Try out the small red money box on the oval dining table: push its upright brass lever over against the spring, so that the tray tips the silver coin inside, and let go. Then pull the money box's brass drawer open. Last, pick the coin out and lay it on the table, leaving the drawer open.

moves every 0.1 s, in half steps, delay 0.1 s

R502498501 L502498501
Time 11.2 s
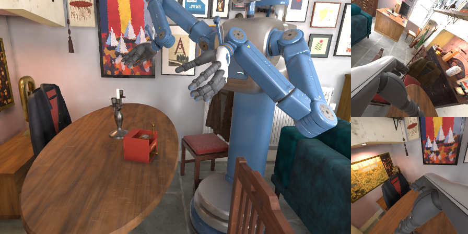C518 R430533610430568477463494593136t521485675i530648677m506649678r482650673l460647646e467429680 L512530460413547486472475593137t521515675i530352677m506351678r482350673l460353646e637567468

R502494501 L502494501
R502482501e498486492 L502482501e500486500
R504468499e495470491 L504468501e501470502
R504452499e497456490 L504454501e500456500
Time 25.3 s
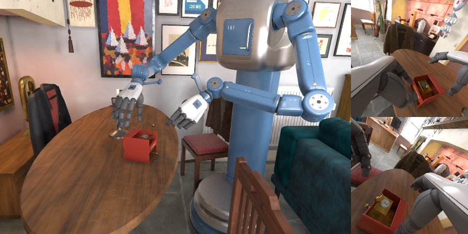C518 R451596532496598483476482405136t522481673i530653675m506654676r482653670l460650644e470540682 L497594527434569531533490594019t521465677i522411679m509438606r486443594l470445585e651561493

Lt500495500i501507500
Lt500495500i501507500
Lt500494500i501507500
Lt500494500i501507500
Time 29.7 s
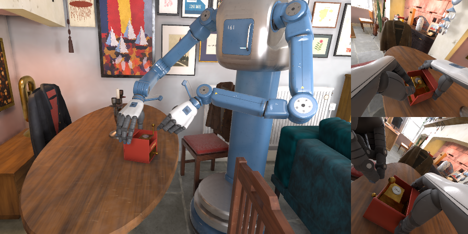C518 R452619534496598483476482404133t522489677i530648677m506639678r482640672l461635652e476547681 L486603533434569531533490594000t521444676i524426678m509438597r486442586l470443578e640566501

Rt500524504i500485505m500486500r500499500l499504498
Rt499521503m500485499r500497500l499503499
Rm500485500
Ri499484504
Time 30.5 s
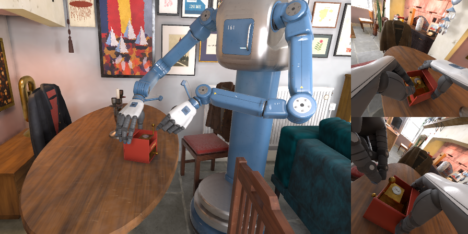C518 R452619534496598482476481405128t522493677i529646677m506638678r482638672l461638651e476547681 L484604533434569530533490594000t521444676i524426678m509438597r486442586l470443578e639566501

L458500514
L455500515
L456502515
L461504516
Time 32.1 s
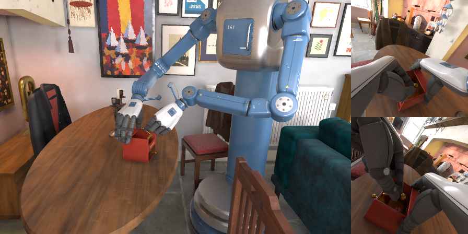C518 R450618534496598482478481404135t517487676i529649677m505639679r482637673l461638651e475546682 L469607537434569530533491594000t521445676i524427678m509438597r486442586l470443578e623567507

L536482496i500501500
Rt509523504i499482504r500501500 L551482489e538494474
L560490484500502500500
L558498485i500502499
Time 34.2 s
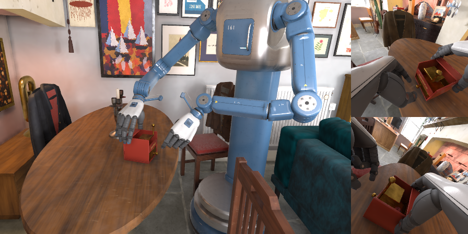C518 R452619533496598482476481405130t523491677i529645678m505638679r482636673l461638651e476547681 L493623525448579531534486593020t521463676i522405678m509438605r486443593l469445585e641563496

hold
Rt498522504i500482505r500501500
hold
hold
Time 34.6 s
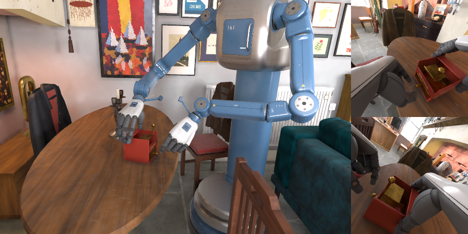C518 R452618533496598481476481405132t522490677i530648677m506638679r482636673l461638651e476548682 L492626525448580531534486593019t521462676i522405678m509438605r486443593l469445585e639564497

Ri500483504m501488499r500498500 L494506500
L484512503
L472520504500502500500
Ri499486504m500486500r500501500 L466524506
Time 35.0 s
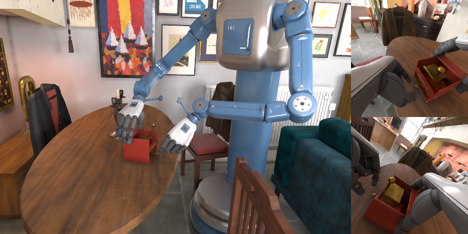C518 R452618533496598482476481405131t522491677i530646678m506639679r482636673l461638651e476548682 L489628525448580531534486593019t521462676i522405678m509438605r486443593l469445585e638564498

L470528503
L476524505
Rt499521504i499482505m500487500r500499500 L486518502498500501500
L490514503e482498503
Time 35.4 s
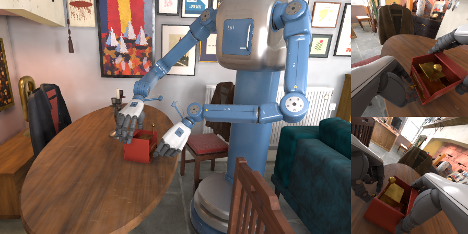C518 R452618533496598481476481405132t521490677i530649677m506638679r482637673l461638651e476548682 L483634526448580532535486593019t521462676i522405678m509438605r486443593l469445585e632566502

Le487496500
Rm501487499r500501500 L500502500500500500500
hold
hold
Rt500522504i500483504r501499500 Lt500499500
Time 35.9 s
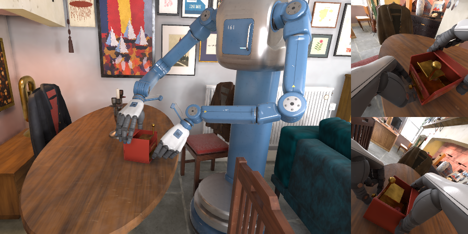C518 R452618533496598481476481405133t521489677i530648677m506639679r482637673l461638651e476547682 L482636526449580532535486593019t521462676i522405678m509438605r486443593l469445585e630565502

Lt500496500i500503500
Lt500496500
Lt500496500i500504500
Lt500496500i500504500
Li500504500
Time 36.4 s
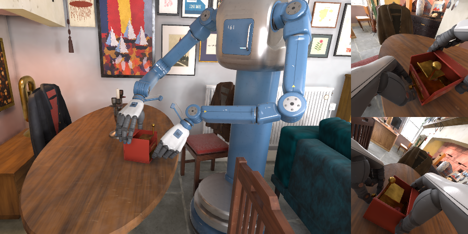C518 R452618533496598482476481405129t522492677i530646678m506639679r482636673l461638651e476547682 L482636526449580532535486593013t521457676i522408678m509438605r486443593l469445585e630565502

Lt500497500i500504500
Lt500497500i501504500
Lt500496500i501504500
Li500504500
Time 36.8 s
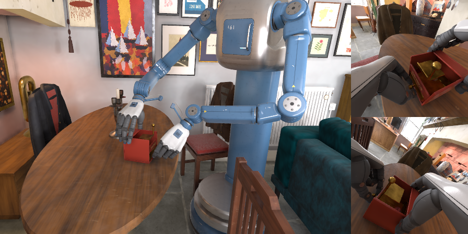C518 R452618533496598482476481405129t522492677i530646678m506639679r482636673l461638651e476547682 L482636526449580531535486593007t522453676i523413678m509438605r486443593l469445585e630565502

Lt500496500i500504500
Lt500501500i500504500
Li500504500
Lt500499500i500501500
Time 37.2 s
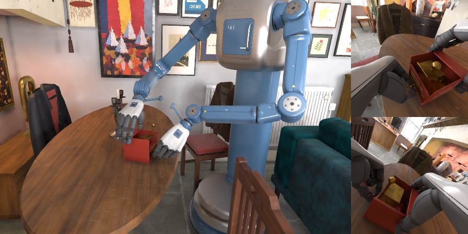C518 R452618533496598482476481405129t522492677i530646678m506638679r482636673l461638651e476547682 L482636526449580531535486593004t522453677i523417679m509438605r486443593l469445585e630565502

Lt500492498i501506498m500500498r500500499l501500498
Lt501488497i502509496m500501495r500500496l501499496
Lt500491498i501507498
Li501508498m500500495r500500496l501499496
Lm500500495r500500496l501499496
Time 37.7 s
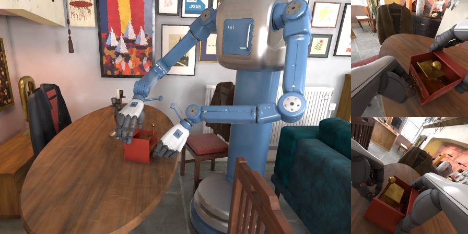C518 R452618533496598482476481405129t522492677i530646678m506638679r482636673l461638651e476547682 L482636526449580532535486593000t522450676i523419678m509439601r486443590l470444581e630565502

Lt501491498i501509497r500499496
Lm500500496r500499496l500499497
Lt501490497m500500496r500499496l500499497
L504498499i501509497m500500496r500499496l500499497
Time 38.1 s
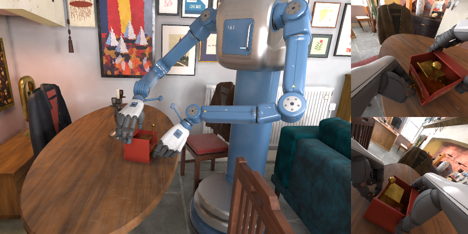C518 R452618533496598481476481405129t522492677i530646678m506638679r482636673l461638651e476547682 L482636526449580532535486593001t521451677i523419678m509438595r486443585l470442577e630565502

L513498496t501489497m500500496r500499496l500499497
L525498493i502510497m500499496r500499497l500499497
L544498487t501487496i502512496r499498498
Rt500519504i499486504m500486500r499498501 L558498485t501485495i502513495m500498498
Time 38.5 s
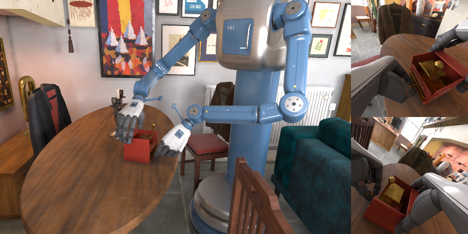C518 R452618533496598481476481405129t522492677i530646678m506638679r483636673l461638651e476547681 L484636525449580532535486593001t522450677i523419678m509438590r486442580l469441573e632565502

L568498482t501484495i502515495r499498499e556492477
L568498482t501482494i502516494r500498499
R500500500t500522504m500488499r501499500 L559498482t501483495
L550498485i503517494
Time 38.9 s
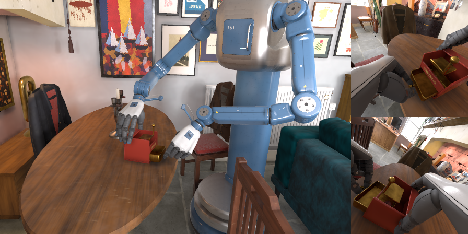C518 R452618533496598481476481405134t523489677i530649677m506638679r482635674l461638651e476548682 L496636522448580531535486593001t522450676i523419678m509436589r486439579l469441572e643564498

L538498489
Rt498520503i499482504m500488499r500501500 L529498492
L521498494
L519498494
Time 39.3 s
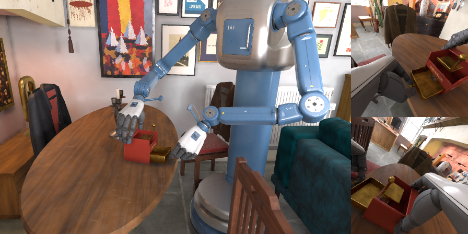C518 R452618533496598481476481405128t524492677i530646678m506638679r482635673l461638651e476548681 L503636521448580532535486593001t522449677i523419678m509436589r486439579l469441572e650564497

Ri499486504m500488500 L515498495
Le500494492
hold
Rt497519503r500499500
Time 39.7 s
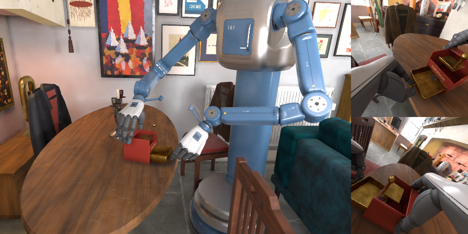C518 R452618533496598481476481405129t524493677i530648677m506638679r482635673l461638651e476548681 L504636520448580532535486593001t522449677i523419678m509436589r486439579l469441572e652563496

L502498499
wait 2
Rt496519503i500483504r500501500
Lt502486495i502514495
Lt501494498i501506498
Rt495519503i499486503r500499500 Lt500501500i500499500
hold
Li500499500
Lt499500500i500499500
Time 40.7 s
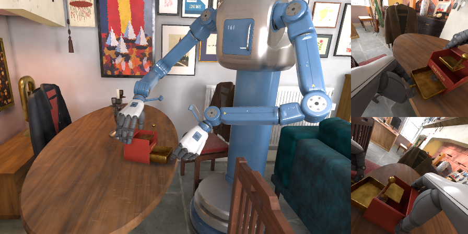C518 R452618533496598481475481405128t522492677i530644678m506638679r482635673l461638651e477548681 L504636520449580532535486593005t522452677i524417678m509436589r486439579l469441572e651563496

L502498501t500502500i500498500
Lt500506500i499494500m500500503r500501502l500501502
Lt499510499i498491499m500503506r500502506l501502505
Li498491500m500502511r500502505l500502504
Lt500505500m500500507r500502509l501502507
Lm500500504r500500506
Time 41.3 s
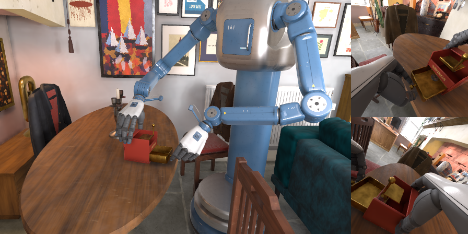C518 R452618533496598481476481405128t522492677i530644678m506638679r482635673l461638651e476548681 L504636520449580532535486593016t521461676i522408678m509438596r486441584l469443576e651563496

Lm499500503r500500505l501500504
Lt500499500m499500503r500500503l501500502
Lm499500503l501500502
L504492499m500500503r500501502l500500502
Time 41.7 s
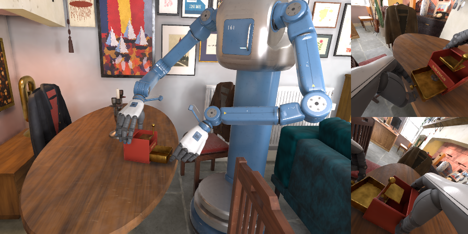C518 R452618533496598481476481405128t521492677i530644678m506638679r482635673l461638651e476548682 L504636520449580532535486593019t521462677i522406678m509438601r486442591l469444581e651563496

Ri500488503m501487499 L504482499m500500503r500501502l500500502
L504468499m500500503
L504458501l501501501
L506448498e500484479
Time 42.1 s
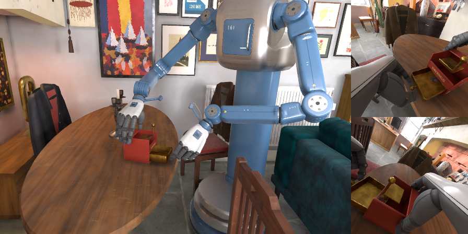C518 R452618533496598481476481405128t521492677i530645678m506638679r482635673l461638651e476548682 L504633520448580532535486593019t521462677i522405678m509439604r486443593l469444584e652562495

L506442498e499482475
L504450499
L504466501
Rt499519504i500487504 L504482499
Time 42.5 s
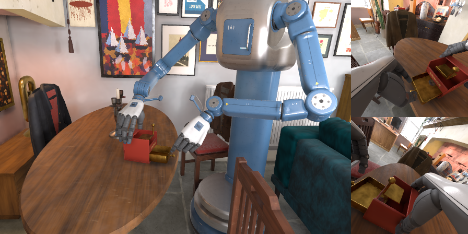C518 R452618533496598481476481405128t521492677i530645678m506638679r482635673l461638651e476548682 L505622520448580531535486593018t521462677i522405678m509439605r486443594l470445584e653559491

hold
hold
Rt500522504i499484504m500486500r500501500
Li503494500
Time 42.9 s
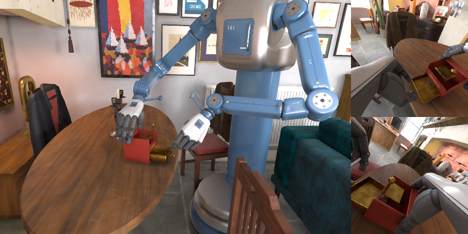C518 R452618533496598481476481405133t520489676i530648677m507639679r482635673l461638651e476547682 L506620520449580531535486593018t521462677i522405678m509439605r486443594l470445584e653559491

Rt501521504i499483504r501500500 Li504490501
Ri499485504r500498500 L502498501i504485502
Li505485502
Rr500499500 Li505485501
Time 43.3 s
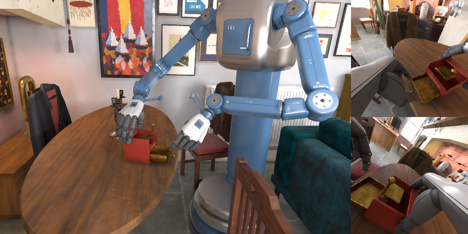C518 R452618533496598481476481405130t521491677i530647677m506638679r482635673l461638651e476547682 L506620520449580532535486593025t521462677i526393680m509439605r486443594l470445584e653559491

Ri499483504r500502499 Li505485500
Li503485499
Li502485499
Rt501520504i499486504r500502500 Li501485498
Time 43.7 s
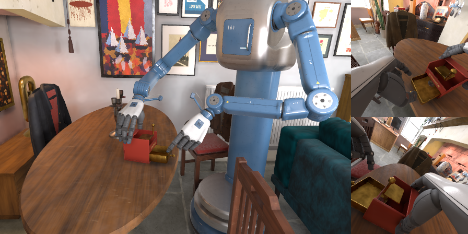C518 R452618533496598481476481405129t521491677i530645678m506638679r482636673l461638651e476547682 L506620520449580532535486593035t521462677i532373680m509439605r486443594l470445584e653559491

L502498499i501485497
Li501485496
Rm500487499r501497500 Li501485496
Li501486495
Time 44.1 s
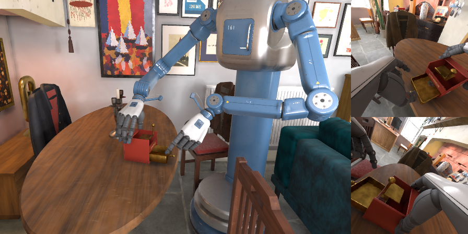C518 R452618533496598481476481405132t521490677i530647677m506638679r482638673l461638651e476547682 L505620520449580532535486593044t521462677i533354676m509439605r486443594l470445584e653559491

Li501486494
Rt501521504r500502500 L504498499498502499500i501487494
L506498498495506497500i501486493
L512498497492514494500i501486493
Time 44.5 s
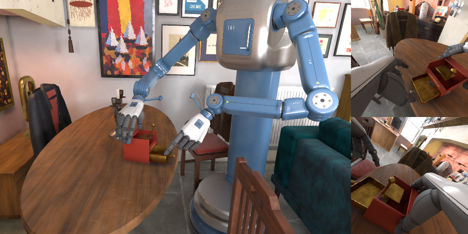C518 R452618533496598481476481405131t522491677i530647677m506638679r482637673l461638651e476547682 L506620520449580531536487592053t521462677i534336669m509439605r486443594l470445584e653559491

Rr500498500 L515496495487520491500i501488493
L519496494484524488500i501490493
L522496496481526485500i500493494e486464460
Ri500483504r500501500 L523496493479528485500i501491493
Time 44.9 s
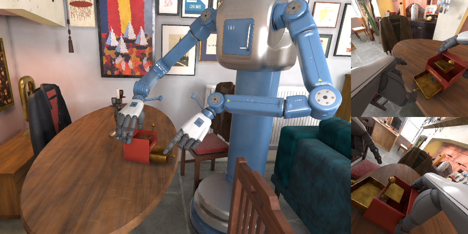C518 R452618533496598481476481405130t522491677i529647677m506638679r482636672l461638651e476547682 L509620518459587529548493588061t521462677i536321660m509439605r486443594l470445584e653555486

L523496493479530485500i501489491
L524498495481530485500i501489491
Ri500486504r500498500 L524496495480530483500i501490491
L522496496480528483500i501491491
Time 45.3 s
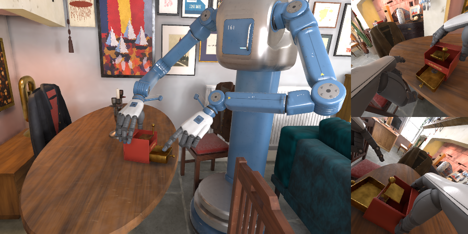C518 R452618533496598481476481405130t522491677i530646678m506638679r482637673l461638651e476547682 L514621517474594522564499576067t521461677i537308650m509439605r486443594l470445584e651548479

L520496496479528485500i501492492e478466469
Rt499519503i499482504r500501500 L522498498479530485500i501493492
L524498495481530485500
L524498495480528483500
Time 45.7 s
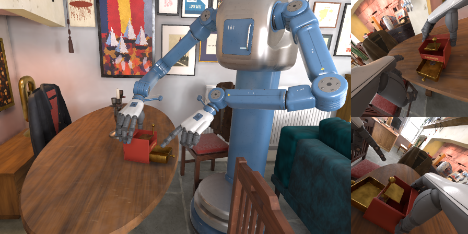C518 R452618533496598481476481405129t522492677i529646678m506638679r482637672l461638651e476547682 L519621516488599511579502561072t521461677i538298639m509439605r486443594l470445584e648542473

Ri500486504 L524498495481528485500
Rt499519504r500499500 L523498500481528485500
L524500497479528485500
L522498498479528485500e475472480
